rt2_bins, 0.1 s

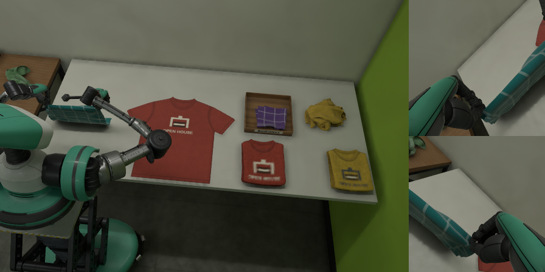R 471 -106 991, 0 1 -100, 98 18 0, 0, tips 15 44 124, 22 53 126, 4 49 125, -13 47 121, -28 49 109. L 466 132 991, 1 0 -100, -99 16 -1, 0, tips 12 -42 123, 22 -48 125, 9 -53 126, -12 -47 121, -28 -49 109. Base. Camera -512 -664 2262, 57 4 -82, 10 -99 2

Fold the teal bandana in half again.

0 126 128 131 128 128 128 255 128 128 128 128 128 128 128 128 128 128 128 128 128 128 128 127 128 130 128 128 128 255 128 128 128 128 128 128 128 128 128 128 128 128 128 128 128 128 128 128
